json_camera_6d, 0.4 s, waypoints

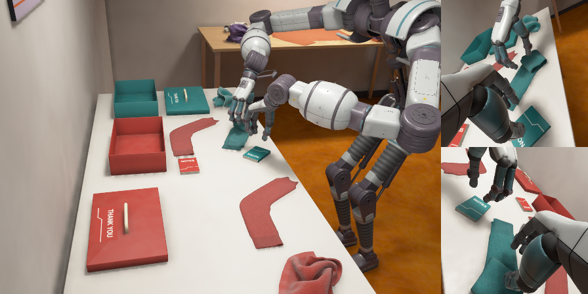R 92 -127 1770, -6 90 43, -57 33 -75, 50, tips 21 23 153, 30 93 155, 6 93 155. L 151 -54 1592, -3 88 47, 62 39 -68, 41, tips 21 -28 154, 30 -88 155, 6 -89 155. Base. Camera 789, 2 -88 -47
{"right": {"position": [0.092, -0.127, 1.770], "rotation": [0.817, 0.290, -0.498, -0.574, 0.326, -0.752], "gripper": 0.050, "thumb": [0.021, 0.023, 0.153], "index": [0.030, 0.093, 0.155], "middle": [0.006, 0.093, 0.155]}, "left": {"position": [0.151, -0.054, 1.592], "rotation": [0.781, -0.275, 0.561, 0.624, 0.387, -0.679], "gripper": 0.041, "thumb": [0.021, -0.028, 0.154], "index": [0.030, -0.088, 0.155], "middle": [0.006, -0.089, 0.155]}, "base": [0.000, 0.000, 0.000]}

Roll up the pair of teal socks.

{"right": {"position": [0.132, -0.138, 1.820], "rotation": [0.598, 0.390, -0.700, -0.766, 0.020, -0.643], "gripper": 0.050, "thumb": [0.021, 0.024, 0.153], "index": [0.030, 0.092, 0.155], "middle": [0.006, 0.093, 0.154]}, "left": {"position": [0.151, -0.054, 1.592], "rotation": [0.781, -0.275, 0.561, 0.624, 0.387, -0.679], "gripper": 0.041, "thumb": [0.021, -0.028, 0.154], "index": [0.030, -0.088, 0.155], "middle": [0.006, -0.089, 0.155]}, "base": [0.000, 0.000, 0.000]}
